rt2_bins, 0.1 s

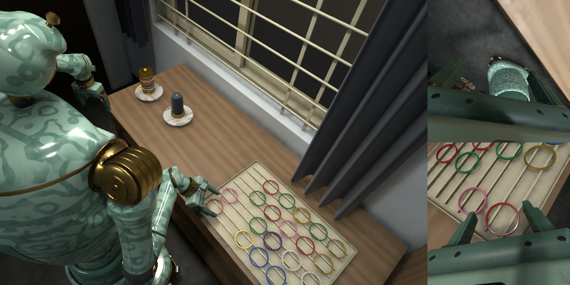R 293 -356 47, 21 -70 -68, -96 -29 0, 82. L 423 279 165, 1 0 -100, 17 -98 0, 110. Base. Camera -132 -501 980, 58 23 -78, 42 -90 5

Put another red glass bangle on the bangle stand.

0 128 128 124 128 128 128 65 128 128 128 128 128 128 0 128 128 128
